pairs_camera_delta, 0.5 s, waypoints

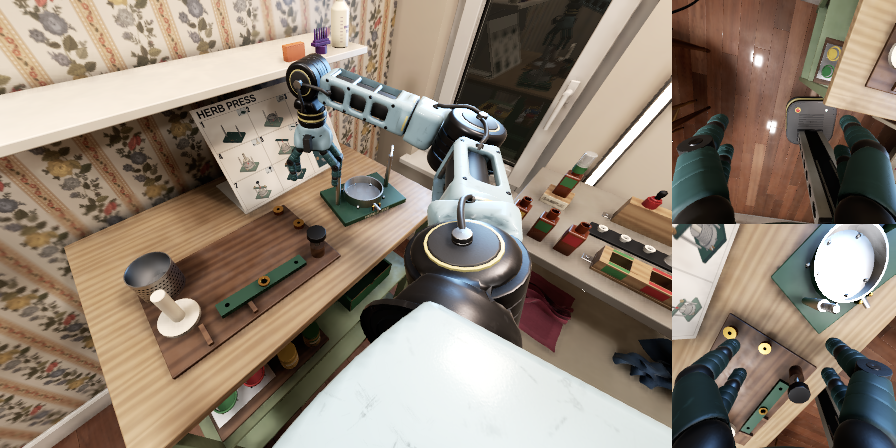R -49 -125 651, 0 68 73, 98 15 -15, 89, tips 19 -54 132, 19 52 132, -19 51 132, -19 -52 132. L -412 275 158, 0 69 72, 56 -60 57, 112, tips 19 66 131, 19 -66 131, -19 -66 131, -19 66 131. Base. Head -56 47. Camera 550, 0 -69 -73

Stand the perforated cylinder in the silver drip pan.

R: position x=-183 y=+88 z=-82 rotation rx=-0.2 ry=-4.4 rz=-4.2 grip=+7 thumb thumb_x=+0 thumb_y=-2 thumb_z=-1 index index_x=+0 index_y=+5 index_z=-1 middle middle_x=+0 middle_y=+5 middle_z=-1 ring ring_x=+0 ring_y=-5 ring_z=-1 | L: position x=+0 y=+0 z=+0 rotation rx=+0.1 ry=+0.0 rz=+0.0 | base forward=+0 left=+0 turn_left=+0.0
